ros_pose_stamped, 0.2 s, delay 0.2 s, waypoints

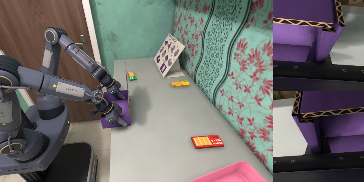R 555 -117 824, 53 -1 -85, 1 100 0, 10. L 556 108 824, 54 0 -84, 0 100 0, 9. Base. Camera 588 -649 1402, 6 81 -58, 99 -11 -4
right_pose: {position: {x: 0.5547, y: -0.1171, z: 0.8236}, orientation: {x: 0.002, y: 0.961, z: -0.003, w: 0.277}}
right_gripper: {position: 0.0096}
left_pose: {position: {x: 0.5558, y: 0.1080, z: 0.8237}, orientation: {x: 0.002, y: 0.959, z: -0.001, w: 0.282}}
left_gripper: {position: 0.0089}
base: {forward: 0.0000, left: 0.0000, turn_left: 0.000}

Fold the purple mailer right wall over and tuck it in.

right_pose: {position: {x: 0.5547, y: -0.1171, z: 0.8076}, orientation: {x: 0.003, y: 0.954, z: -0.005, w: 0.301}}
right_gripper: {position: 0.0194}
left_pose: {position: {x: 0.5563, y: 0.1096, z: 0.8195}, orientation: {x: 0.003, y: 0.956, z: 0.002, w: 0.292}}
left_gripper: {position: 0.0005}
base: {forward: -0.0002, left: 0.0003, turn_left: 0.000}
